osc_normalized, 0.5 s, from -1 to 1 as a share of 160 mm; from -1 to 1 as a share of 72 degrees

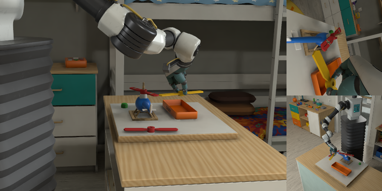R 443 -479 145, 41 -24 -88, 51 86 0, 10, tips 15 30 124, 15 65 125, 7 45 62, -10 42 56, -22 41 51. Base. Camera -952 -856 419, 92 35 -20, 36 -93 2

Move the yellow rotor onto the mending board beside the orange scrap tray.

[-0.022, -0.231, -0.495, -0.003, -0.003, -0.016, 1.00, 0.000, 0.000, 0.000, 0.000, 0.000, 0.000, 0.000, 0.000, 0.000, 0.000, 0.000, 0.000, -0.004, 0.010, -0.002, 0.000, 0.000, 0.000]
